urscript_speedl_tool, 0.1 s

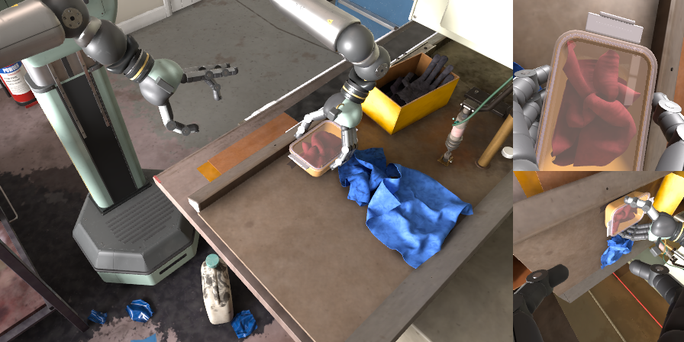R -110 585 620, 70 71 -2, 59 -56 58, 64, tips 0 -41 139, 23 103 129, 0 40 141, -23 103 129. L 155 746 659, -41 86 -31, -74 -11 66, 101, tips 0 66 144, 23 -54 147, 0 -53 146, -23 -56 146. Camera 789, 0 78 62, 100 0 0

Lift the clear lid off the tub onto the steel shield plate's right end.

speedl(in_tool([0.000, 0.000, 0.000, 0.00, 0.00, 0.00]), a=5) # right
rq_move(89) # right
set_thumb([0.000, -0.038, -0.003]) # right
set_index([0.000, 0.000, 0.000]) # right
set_middle([0.000, 0.050, -0.001]) # right
set_ring([0.000, 0.000, 0.000]) # right
speedl(in_tool([0.001, 0.006, 0.003, 0.04, -0.29, 0.01]), a=5) # left
rq_move(51) # left
set_thumb([0.000, 0.000, 0.000]) # left
set_index([0.000, 0.000, 0.000]) # left
set_middle([0.000, 0.000, 0.000]) # left
set_ring([0.000, -0.010, -0.003]) # left
